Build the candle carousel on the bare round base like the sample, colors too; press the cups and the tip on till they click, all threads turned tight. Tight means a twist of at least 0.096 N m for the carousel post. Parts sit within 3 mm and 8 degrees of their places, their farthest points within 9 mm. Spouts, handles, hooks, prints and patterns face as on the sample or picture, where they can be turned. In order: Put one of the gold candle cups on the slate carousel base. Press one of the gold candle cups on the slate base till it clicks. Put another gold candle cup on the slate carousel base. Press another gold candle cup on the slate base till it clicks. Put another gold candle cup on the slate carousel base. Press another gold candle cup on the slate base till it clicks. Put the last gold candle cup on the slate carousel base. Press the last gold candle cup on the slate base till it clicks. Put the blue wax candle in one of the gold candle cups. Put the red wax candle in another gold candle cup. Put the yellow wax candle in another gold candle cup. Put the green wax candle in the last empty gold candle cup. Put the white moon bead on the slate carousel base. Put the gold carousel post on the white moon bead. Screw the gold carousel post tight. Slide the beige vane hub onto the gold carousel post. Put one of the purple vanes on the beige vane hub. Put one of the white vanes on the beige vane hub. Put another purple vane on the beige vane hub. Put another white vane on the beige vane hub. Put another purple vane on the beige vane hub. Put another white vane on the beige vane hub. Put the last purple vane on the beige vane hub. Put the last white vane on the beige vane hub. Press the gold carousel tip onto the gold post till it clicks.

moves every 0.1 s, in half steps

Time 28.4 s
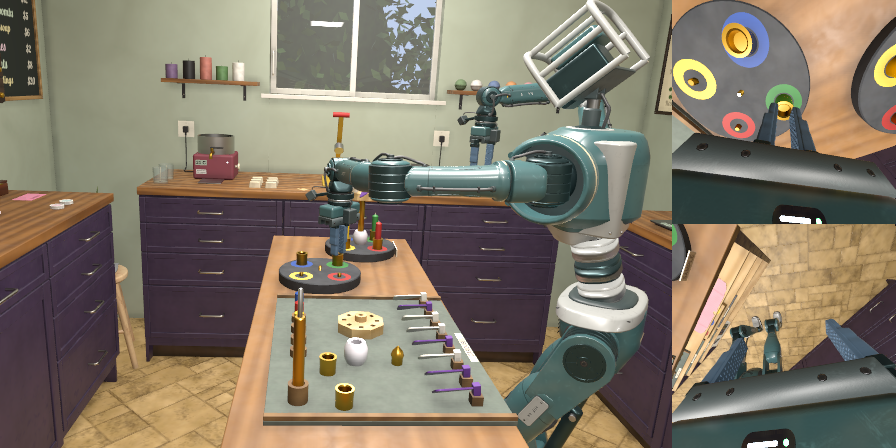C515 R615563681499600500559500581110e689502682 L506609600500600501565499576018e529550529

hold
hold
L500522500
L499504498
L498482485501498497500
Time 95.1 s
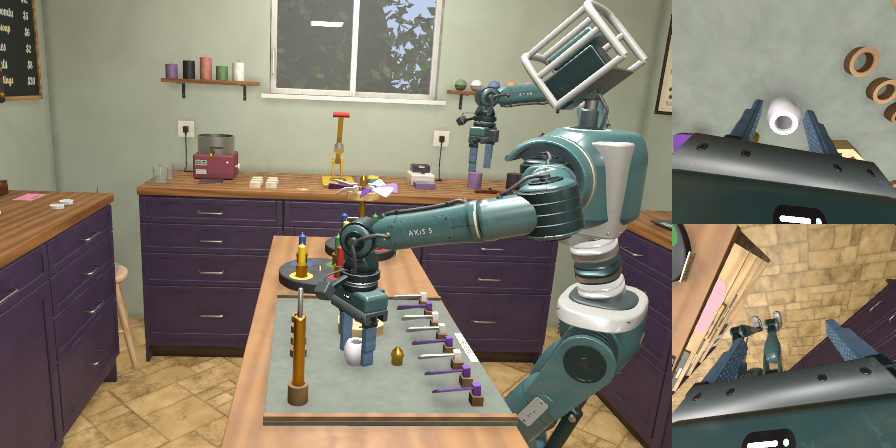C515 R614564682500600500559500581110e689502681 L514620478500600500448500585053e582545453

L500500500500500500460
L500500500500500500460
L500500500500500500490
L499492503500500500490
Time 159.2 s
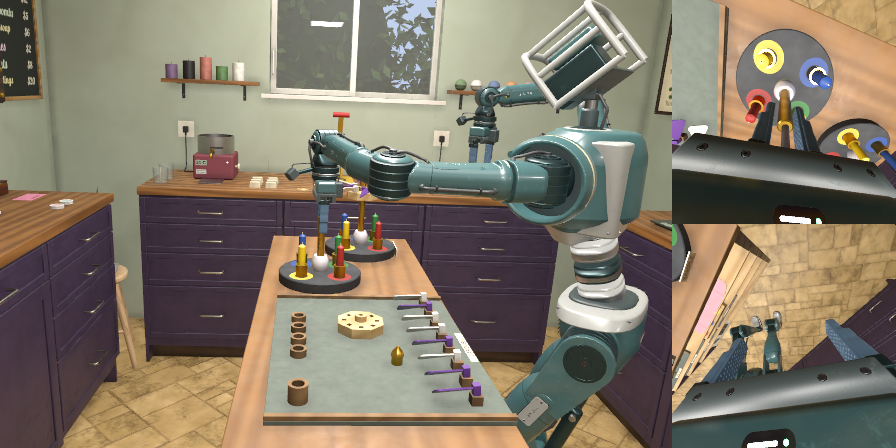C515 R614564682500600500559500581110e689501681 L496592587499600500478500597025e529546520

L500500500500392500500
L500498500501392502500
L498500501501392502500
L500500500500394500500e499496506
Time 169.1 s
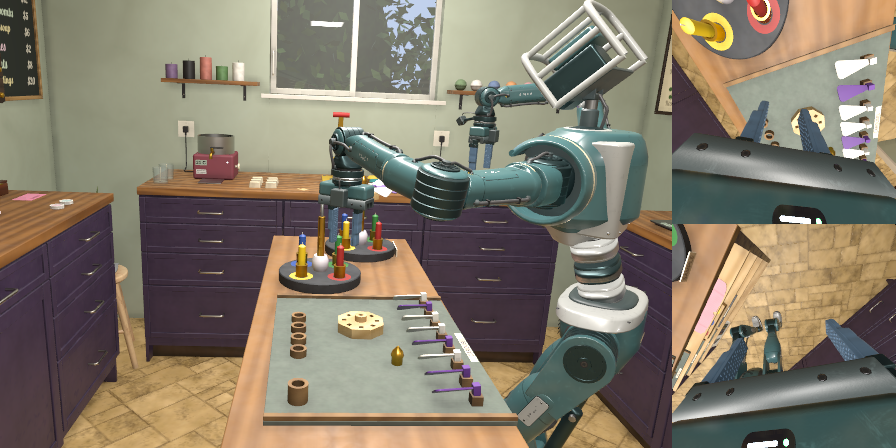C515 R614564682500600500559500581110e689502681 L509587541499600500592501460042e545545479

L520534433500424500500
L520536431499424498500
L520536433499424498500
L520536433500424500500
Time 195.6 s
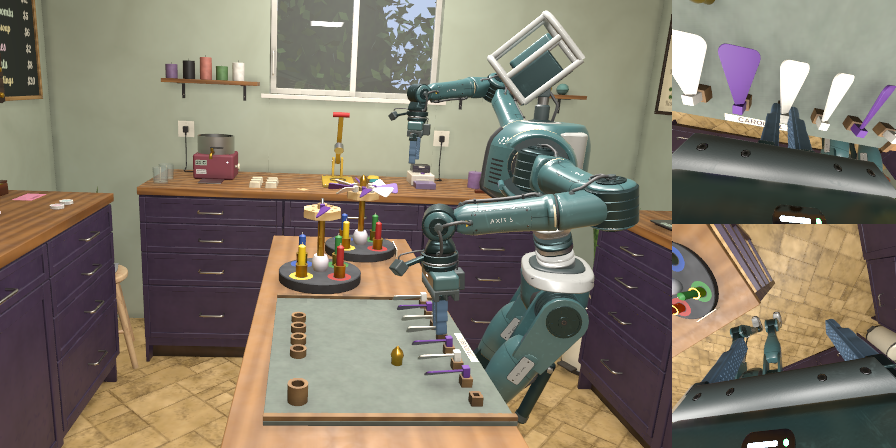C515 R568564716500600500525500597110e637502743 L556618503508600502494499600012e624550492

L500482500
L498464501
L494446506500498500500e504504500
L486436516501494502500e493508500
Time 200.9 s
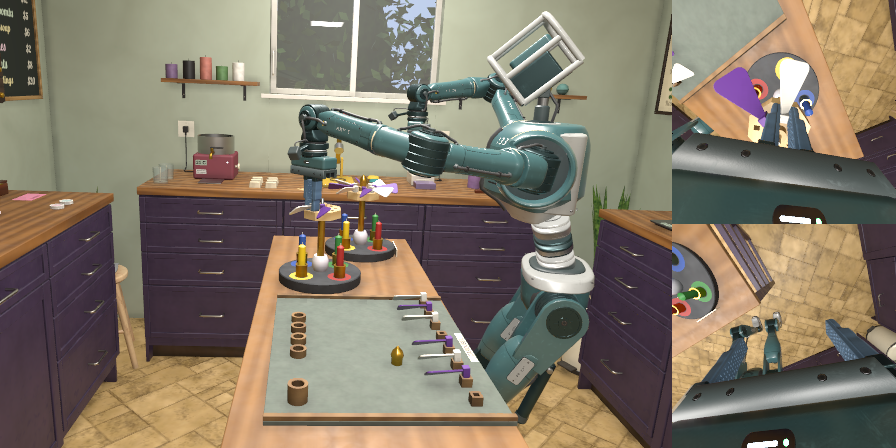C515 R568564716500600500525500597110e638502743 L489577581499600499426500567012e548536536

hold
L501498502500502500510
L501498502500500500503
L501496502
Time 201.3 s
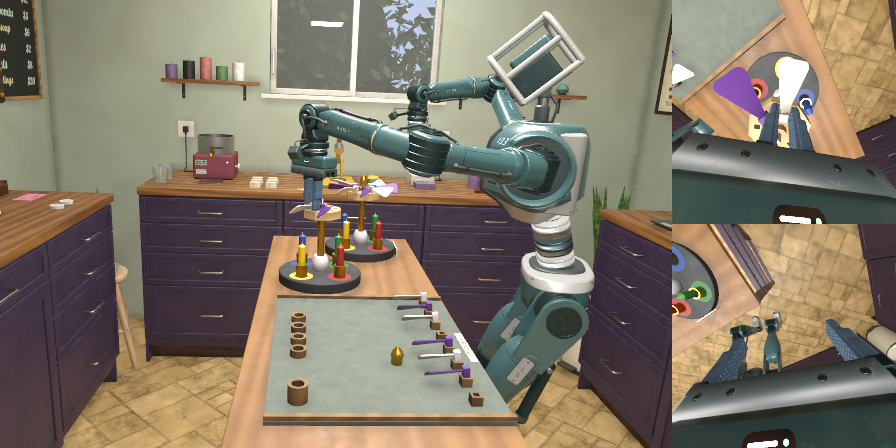C515 R568564716500600500525500597110e638502743 L489576581499600500427500568015e548536536

L500482500
L502466496
L511458484502504499500e508476490
L524460466502508499512
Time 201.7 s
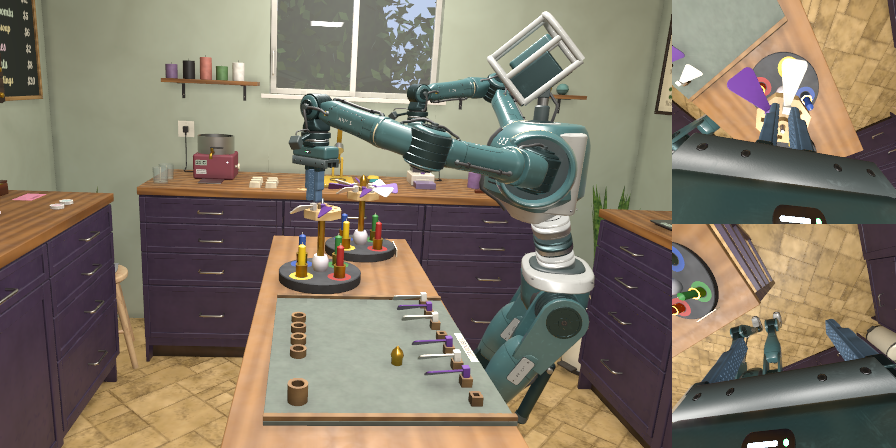C515 R568564716500600500525500597110e638502743 L491570579500600500428500569015e548533535

L541474441502514499500
L556494420501518497500
L566508409501520497500
L567516411502522496500
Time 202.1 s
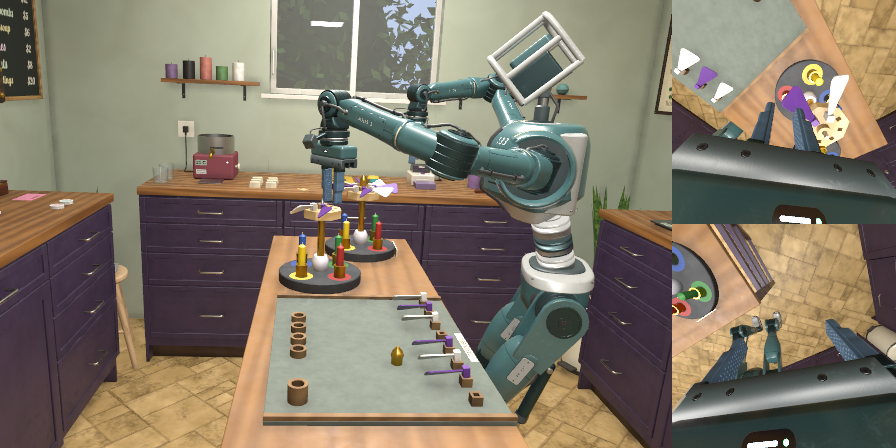C515 R568564716500600500525500597110e638502743 L503569562501600501438499578027e558534520

L567526411502522496500
L564532410500522496500
L563538413500520496500
L562540414502520496500
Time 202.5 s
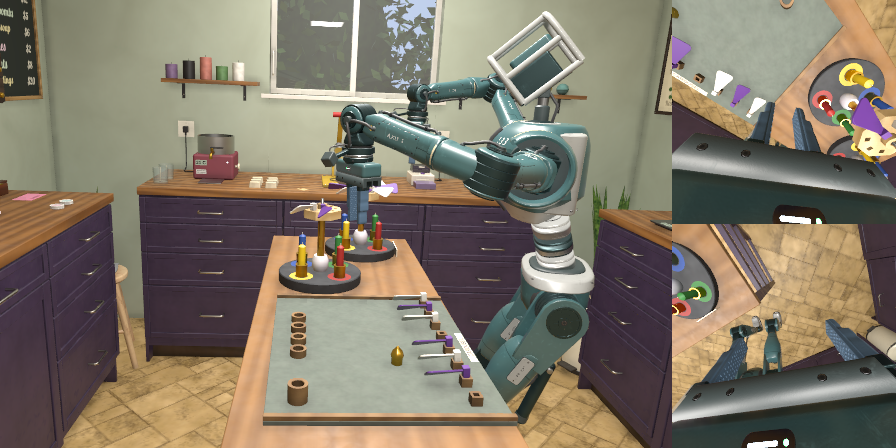C515 R568564716500600500525500597110e638502743 L515575546503600501449500586027e573541505

L562542414502520496500
L562542414501520497500
L562544414500520496500
L562544414500520496500
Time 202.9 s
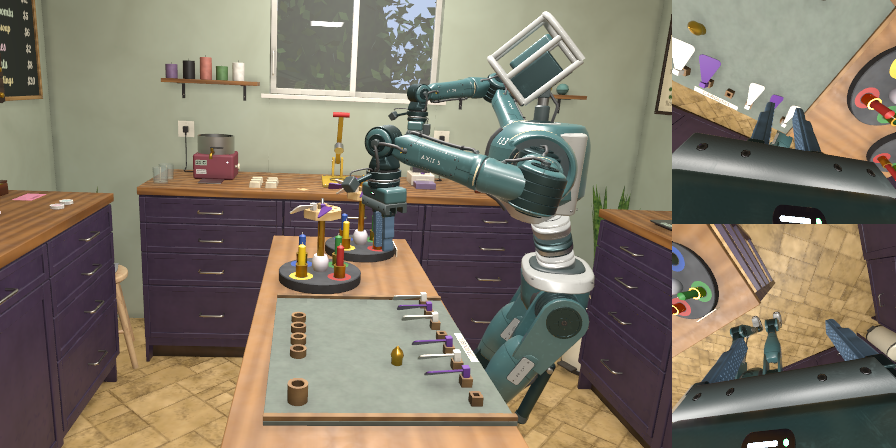C515 R568564716500600500525500597110e638502743 L530585526505600502464500593027e592546496

L563542416501520497500
L562542414501520497500e585518485
L562542414501522497500e579518490
L562542414500522496500e578516493
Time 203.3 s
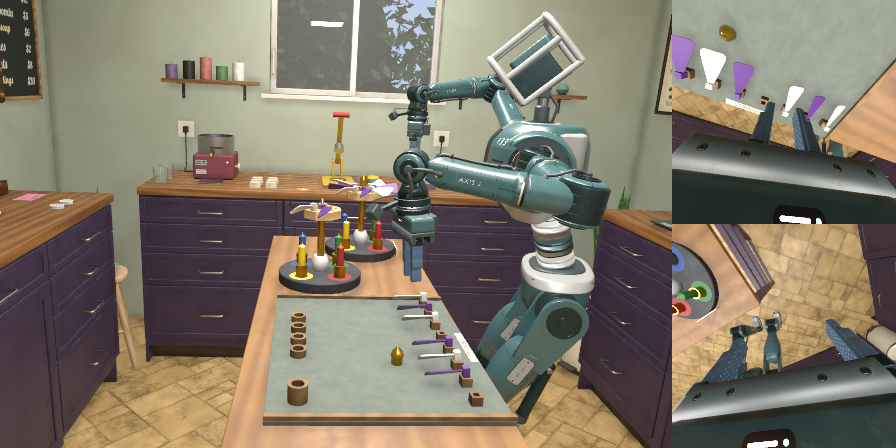C515 R568564716500600500525500597110e638502743 L542593510507600501477500597027e610549492

L563544416498520497500e574512498
L559548418499518498500
L549550431499516498500
L538552448499514498500
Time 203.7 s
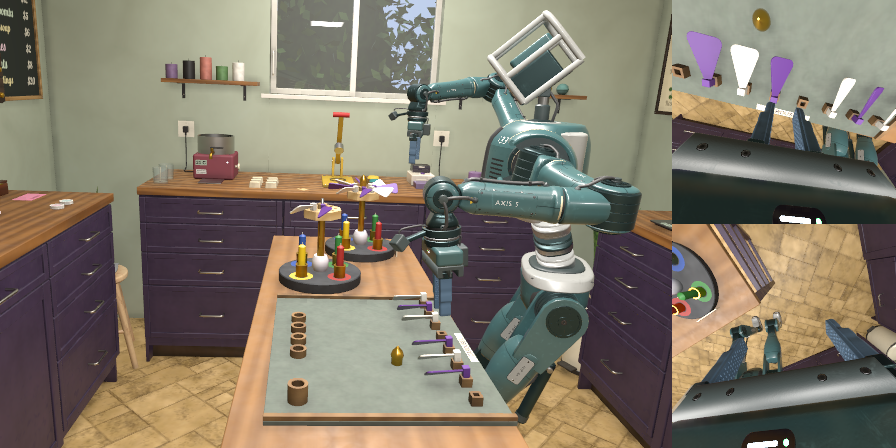C515 R568564716500600500525500597110e637501743 L555605492509600500492501600027e624551492

L521548470
L507538489
L501522497
hold
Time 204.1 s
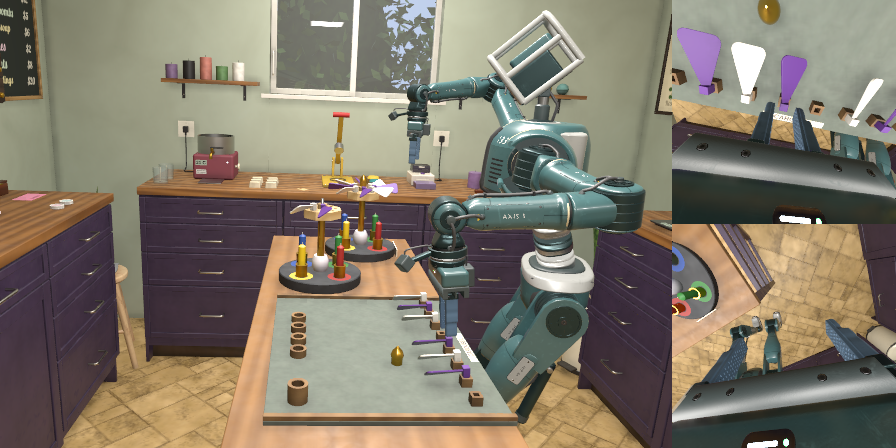C515 R568564716500600500525500597110e637502743 L557612489509600500494501600027e627551492

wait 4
L498500501
hold
L498500501
hold
hold
hold
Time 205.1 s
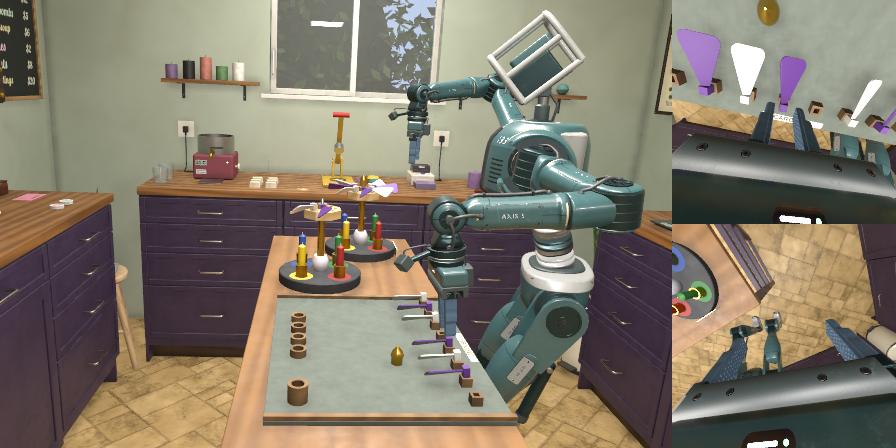C515 R568564716500600500525500597110e637501743 L557612489509600499494501600027e626551492

L500514500502500499500
L503526501504502500500
L503530501
L502528499
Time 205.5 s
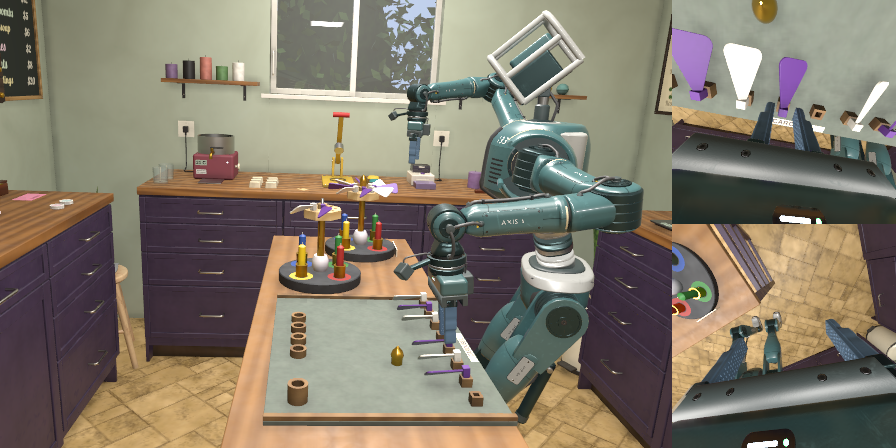C515 R568564716500600500525500597110e637501743 L557616489509600501494499600027e626551492

L500518500
hold
hold
L500500500500500500473
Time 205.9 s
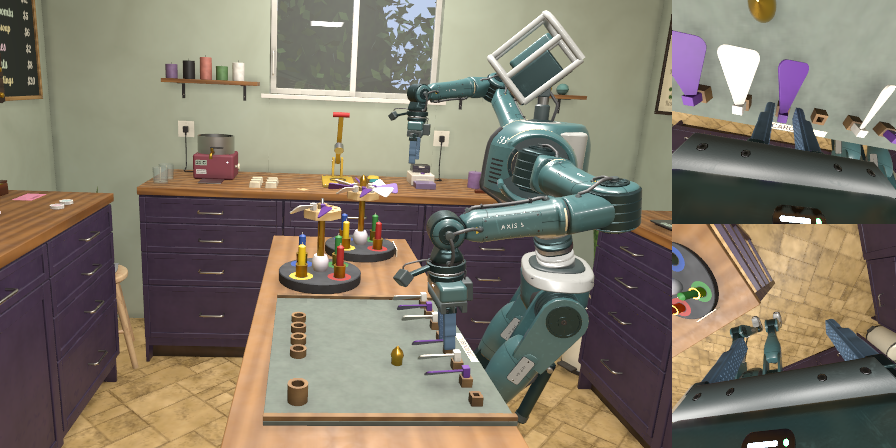C515 R568564716500600500525500597110e637501743 L557618490509600501494499600027e626551492

hold
hold
hold
hold
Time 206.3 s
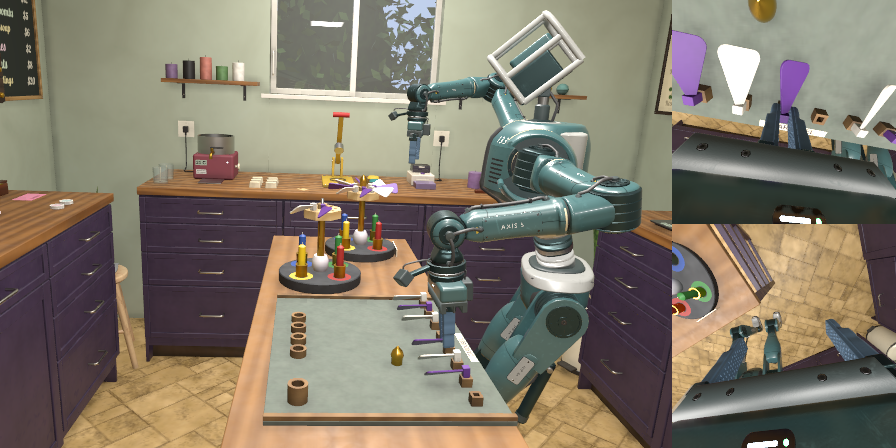C515 R568564716500600500525500597110e637501743 L557618489509600501494499600012e625551492

hold
L500498500
L500484500e503508501
L500466500
L496448505
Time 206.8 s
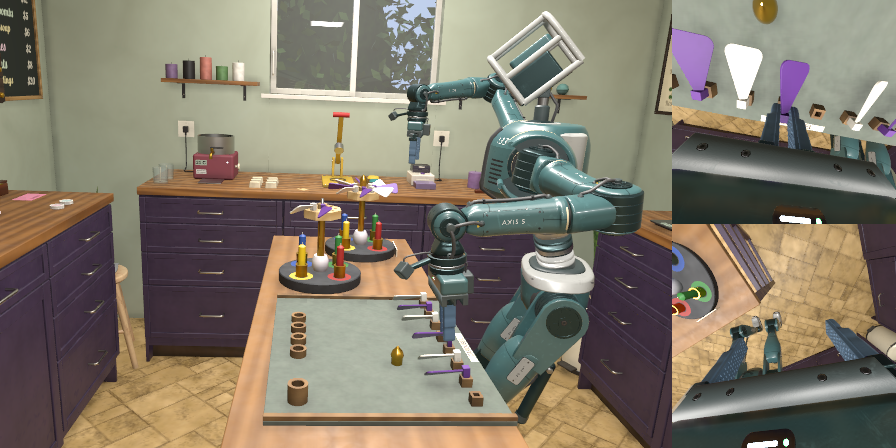C515 R568564716500600500525500597110e638502743 L557613489509600501494499600012e626552492

L489438516
L475438535501500502500
L462444552
L451448569
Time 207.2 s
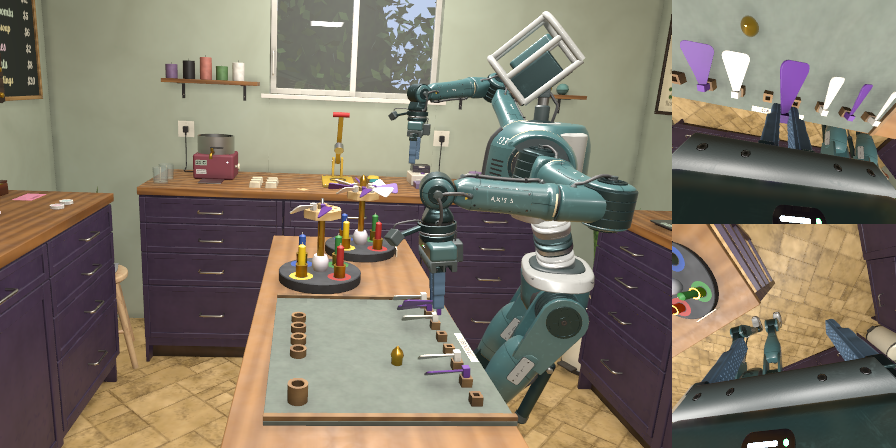C515 R568564716500600500525500597110e638502743 L552602496508600502495499600012e622550492

L445450577501500502500
L442452581
L442454581501500502500
L441454582502500503500
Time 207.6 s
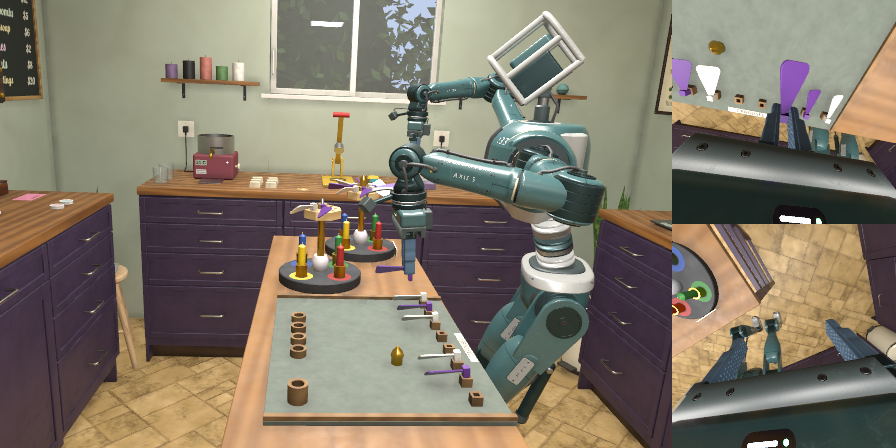C515 R568564716500600500525500597110e637502743 L539590515507600502495499600012e608548492

L441452582
L441452582
L442454581501500502500
L442454581502500503500
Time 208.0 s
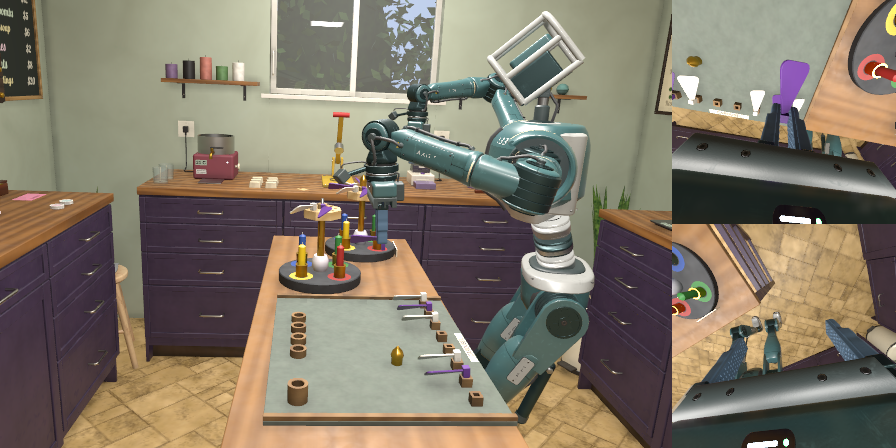C515 R568564716500600500525500597110e637502743 L528581530506600502495498600012e590545497

L442452581e421470540
L442454581
L441454582500500504500
L442458584
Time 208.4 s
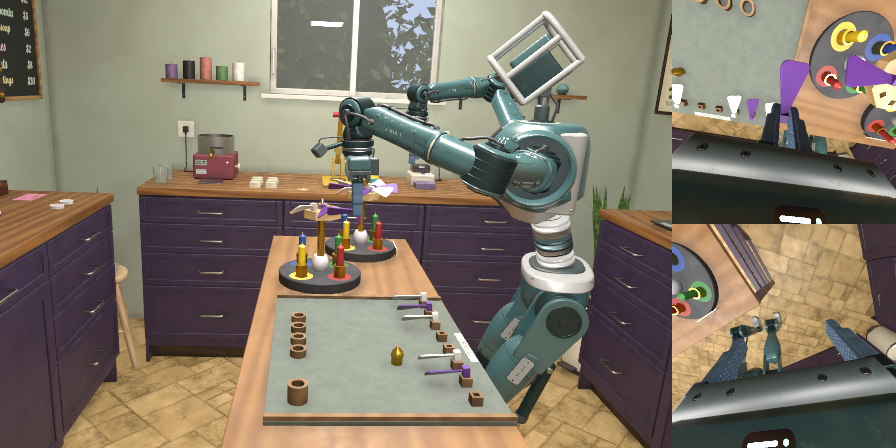C515 R568564716500600500525500597110e637502743 L514570549504600503495497600012e572539506

L440462585
L438468586502500503500
L437474587
L437478587500500504500
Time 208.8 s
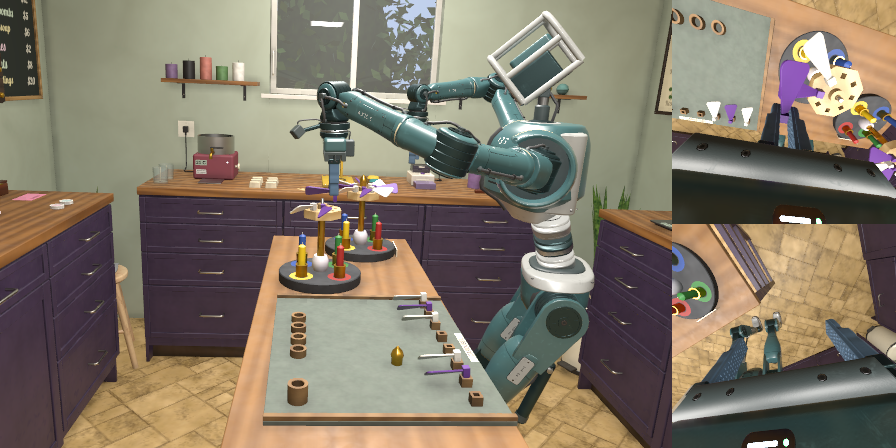C515 R568564716500600500525500597110e637502743 L500563567503600504495496600012e558534521

L439482588
L444486580e460480582
L451494569500500504500e467482575
L462508552e477492557
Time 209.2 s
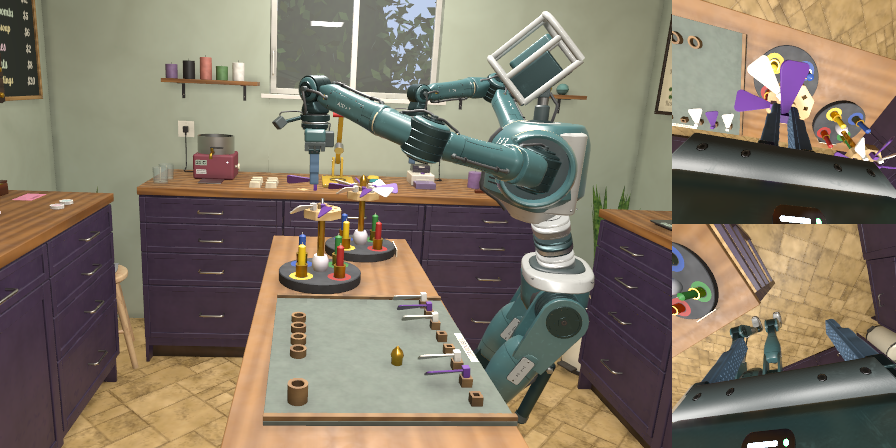C515 R568564716500600500525500597110e637502743 L489561584501600504495496600012e548529539

L475522535
L486530516
L495530503
L500520500
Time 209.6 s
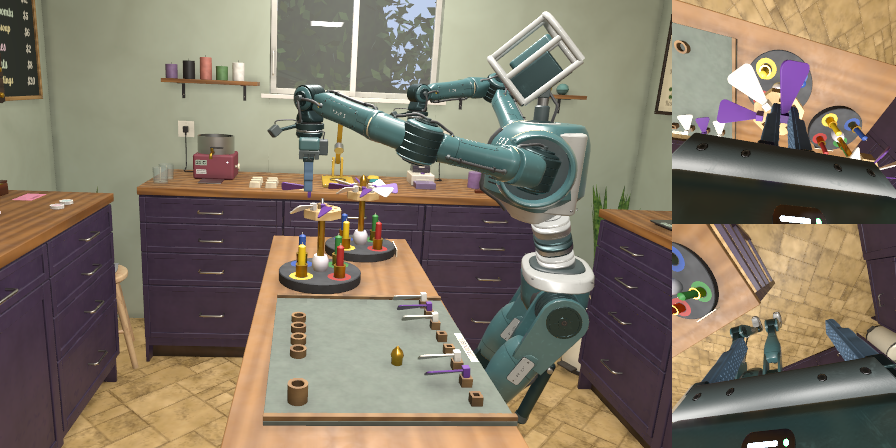C515 R568564716500600500525500597110e638502743 L486567587500600504495496600012e545531543

hold
hold
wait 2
L501512497497498499500
L501524497493494500500
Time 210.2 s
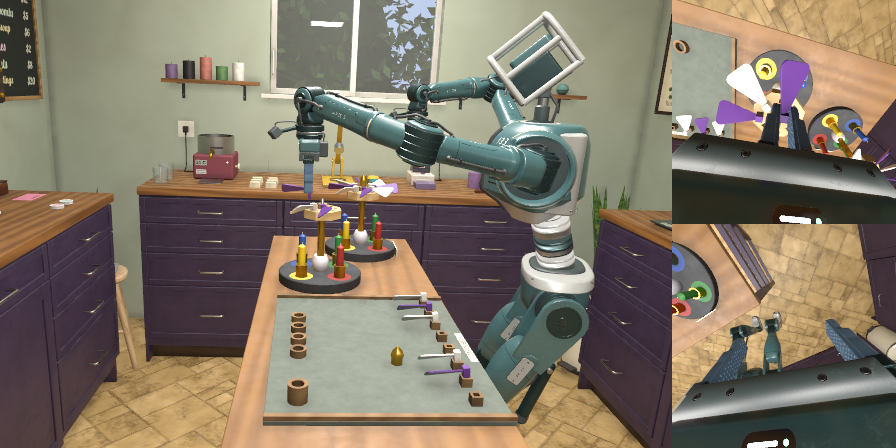C515 R568564716500600500525500597110e638502743 L486567587500600504495496600012e545532543

L500534500
L501534502498498501500
L502534499
L501530497
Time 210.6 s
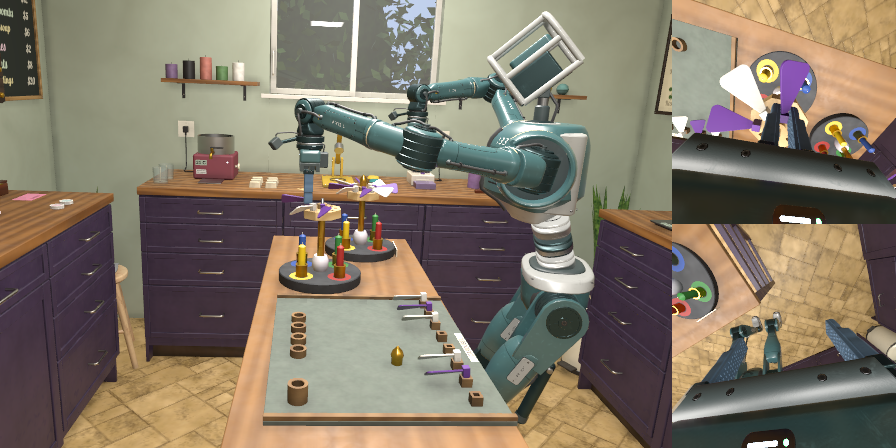C515 R568564716500600500525500597110e638502743 L486574587499600501492499600012e545535542

L501534497
L501536497
L502530499
L502522499
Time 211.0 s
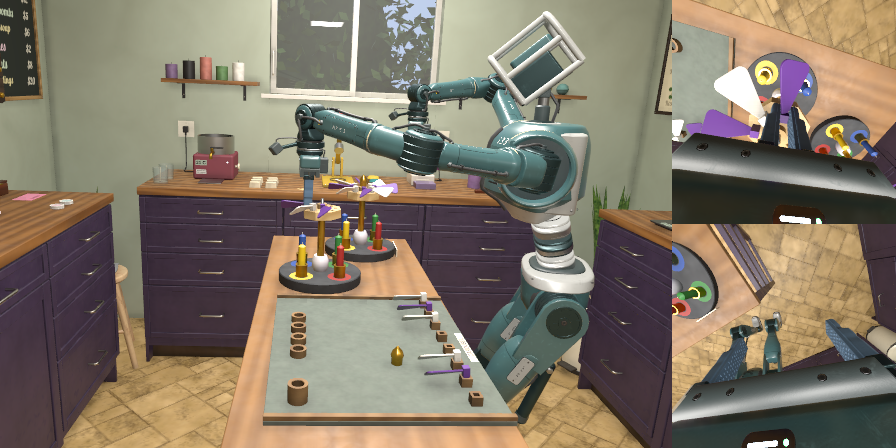C515 R568564716500600500525500597110e637502743 L486577587498600502492498600012e545536541

L502516499
L502510499
L502504499
L502500499
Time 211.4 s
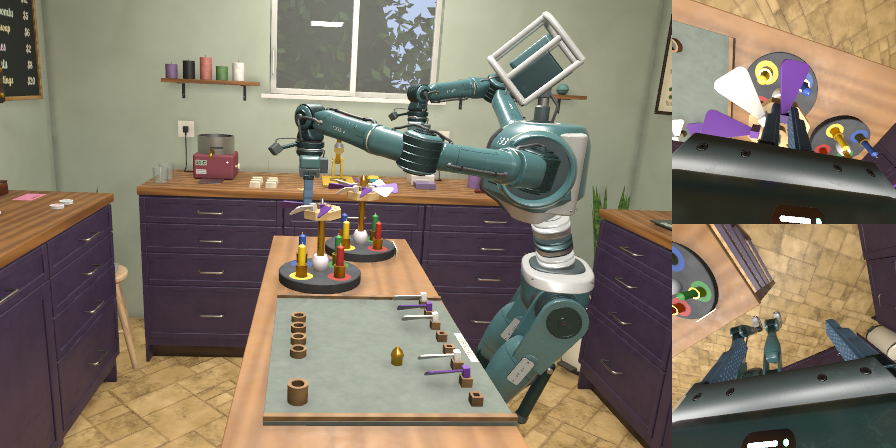C515 R568564716500600500525500597110e638502743 L486577587499600502492498600012e545536541

L502498499
hold
hold
L503498501499504498500
L501498502499508498500
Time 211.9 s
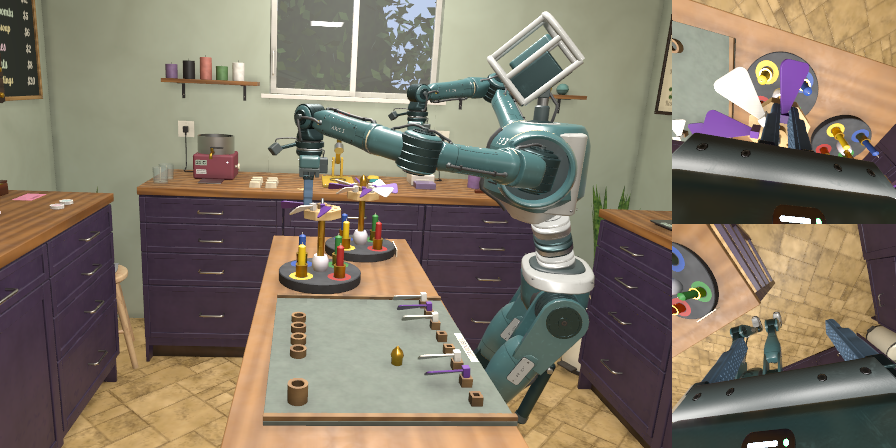C515 R568564716500600500525500597110e638502743 L486577587499600501493499600012e545536541

hold
L503498501500502500510
L503498501500500500503
L502496499
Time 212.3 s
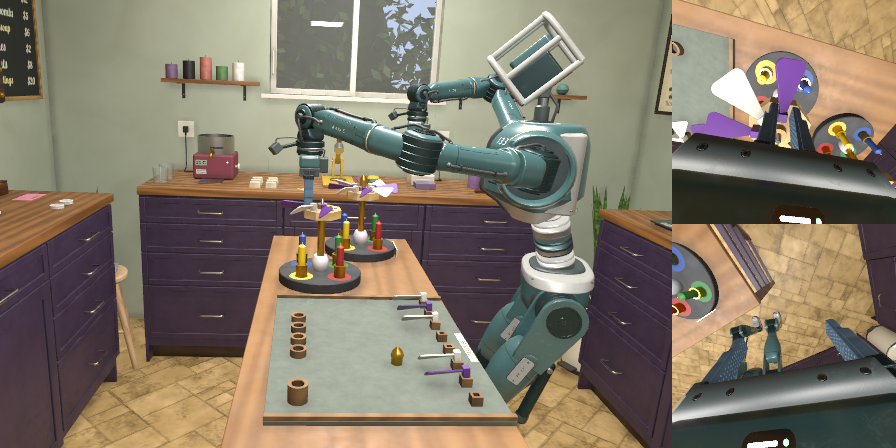C515 R568563716500600500525500597110e638502743 L487576587499600501495499600015e545536542

L500484500
L502470499e500480504
L510458494e507476493
L525456484501500497512e512480481
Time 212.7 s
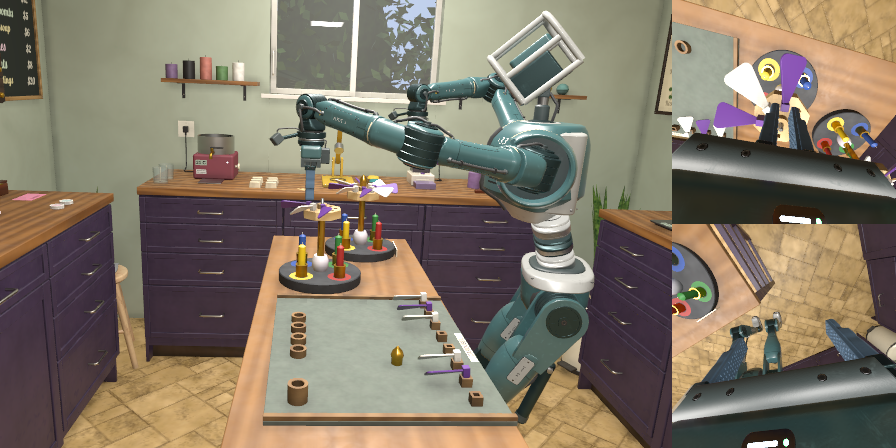C515 R568564716500600500525500597110e637502743 L487571586500600501495499600015e546533541

L551472468e523492450
L574496453501500497500
L587516443500500496500
L587530443
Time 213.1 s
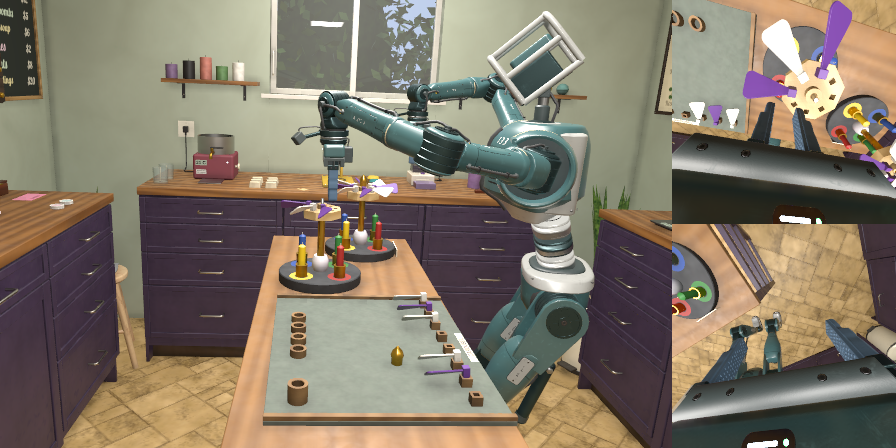C515 R568564716500600500525500597110e637502743 L501569577502600501495499600027e553534527

L585540447500500496500
L583548448501500494500
L581554449
L580556450500498496500
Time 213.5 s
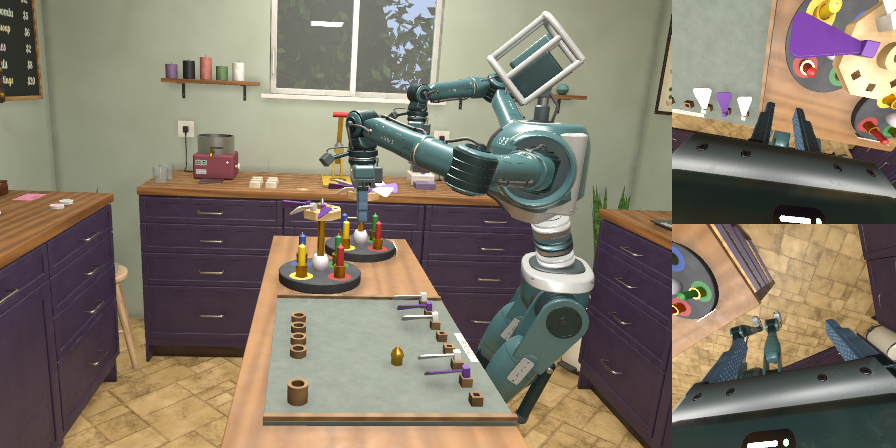C515 R568564716500600500525500597110e638502743 L521580565504600501495499600027e565540511

L578556451500498496500
L580556450500500496500
L579556448501500494500
L577556449
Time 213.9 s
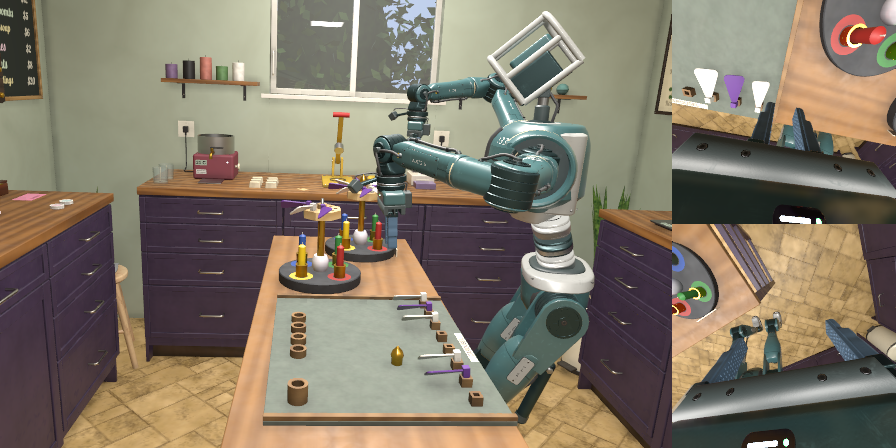C515 R568564716500600500525500597110e638502743 L538592555507600501494499600027e582545500

L576558452500500496500
L573560454
L559558463500500496500
L542556473
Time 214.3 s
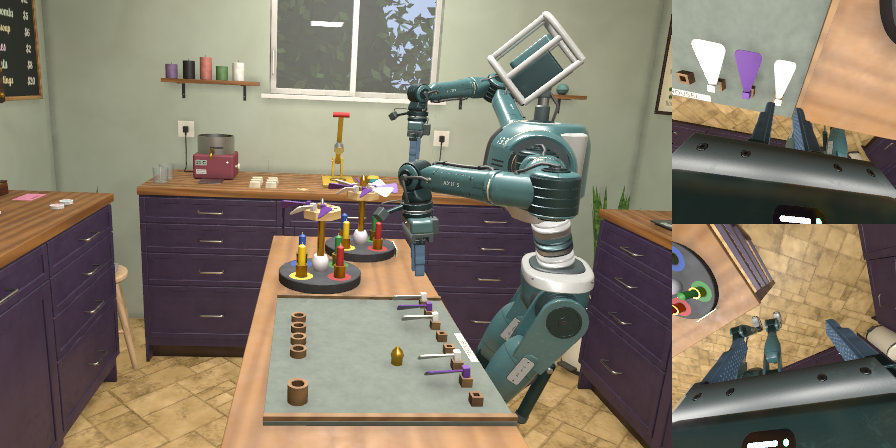C515 R568563716500600500525500597110e638502743 L552605546509600501494500600027e599547494

L522548486
L507538493
L502522499
L500508500
